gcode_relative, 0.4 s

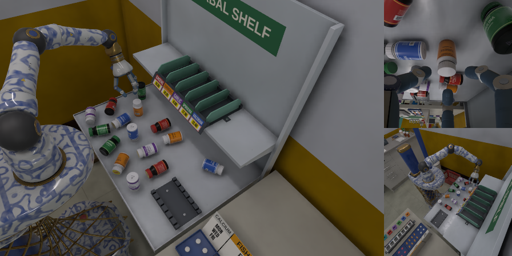R 515 255 868, 9 -49 -87, 93 -28 25, 48, tips 0 -37 147, 32 19 147, -19 10 146. Base. Camera 142 -658 1728, 42 50 -76, 81 -59 5

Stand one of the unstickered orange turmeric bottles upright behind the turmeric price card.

G91 G1 X3.1 Y-32.5 Z-24.8 A0.0 B0.0 C0.0 S48.3
